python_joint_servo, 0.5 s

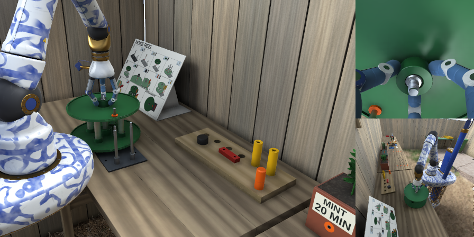R joints -26 22 17 114 -9 46 39, 368 265 166, -1 -1 -100, 99 16 -2, 39, tips 0 -28 147, 24 14 146, -23 13 147. Torso joints 582. Base. Camera -22 -800 613, 50 75 -42, 84 -55 2
arm.servo_j([-0.460, 0.390, 0.299, 1.988, -0.154, 0.803, 0.688])
arm.gripper.move(0.039)
arm.move_thumb(0.000, -0.028, 0.147)
arm.move_index(0.024, 0.014, 0.146)
arm.move_middle(-0.023, 0.013, 0.147)
torso.move(0.582)
base.move(0.000, 0.000, 0.000)

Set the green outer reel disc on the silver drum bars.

arm.servo_j([-0.459, 0.389, 0.299, 1.988, -0.153, 0.805, 0.686])
arm.gripper.move(0.059)
arm.move_thumb(0.000, -0.038, 0.147)
arm.move_index(0.032, 0.019, 0.146)
arm.move_middle(-0.032, 0.019, 0.147)
